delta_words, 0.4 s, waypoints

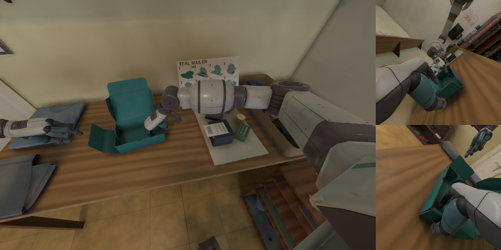R -166 565 435, 4 98 20, -95 10 -30, 31, tips 21 24 153, 21 95 154, 9 56 79. L -499 441 316, 40 87 30, -86 47 -22, 31, tips 22 -23 154, 22 -93 155, 9 -55 93. Base. Camera 592, 0 75 66, 100 0 0

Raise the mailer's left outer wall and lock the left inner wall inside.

R right 5 down 19 away 1 tipright 3 close 16t501513498i502487499m500500500 L left 3 down 66 away 1 tipright 1 open 1t500500500i500500500m500500500 B500500499
